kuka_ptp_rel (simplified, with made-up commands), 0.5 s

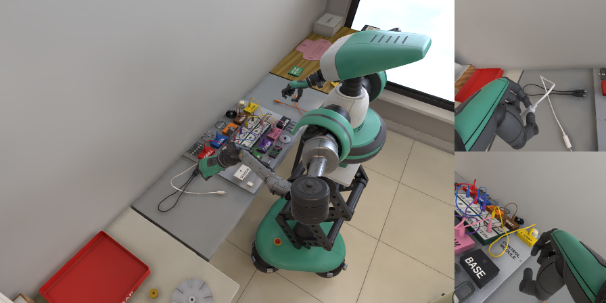R joints 45 107 -83 128 20 9 66, 346 -301 927, 18 34 -92, 88 36 31, 14, tips 17 27 106, 17 67 108, 7 44 74, -10 40 66, -22 39 59. L joints 57 115 -69 140 52 -51 89, 361 400 1013, 13 -16 -98, -79 -61 -1, 2, tips 17 -34 106, 18 -58 108, 6 -45 63, -10 -43 56, -22 -42 51. Torso joints 317. Base. Camera -98 951 1942, 37 -55 -75, -83 -56 0

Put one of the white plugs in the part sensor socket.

R: PTP_REL {A1 -10.80, A2 3.68, A3 9.14, A4 -9.34, A5 -7.04, A6 1.02, A7 1.99}
R: GRIP(14.2)
L: PTP_REL {A1 7.13, A2 8.94, A3 6.27, A4 -0.30, A5 6.69, A6 12.81, A7 -14.06}
L: GRIP(0.0)
L: SET_thumb({thumb_x 1.0, thumb_y -1.2, thumb_z -0.2})
L: SET_index({index_x 1.0, index_y 1.6, index_z -1.5})
